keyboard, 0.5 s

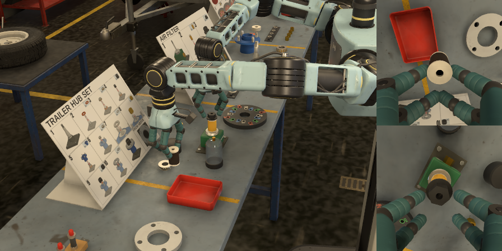R 42 779 1461, 1 100 0, -98 1 -18, 36, tips 18 -26 131, 19 26 131, -19 26 131, -19 -26 131. L -86 713 1127, 0 100 0, -49 0 -87, 22, tips 18 19 131, 19 -19 130, -19 -5 125, -19 5 125. Base. Camera 904, -2 50 87, 100 4 0

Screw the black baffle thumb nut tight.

R> a12 s16 q61 L> x15
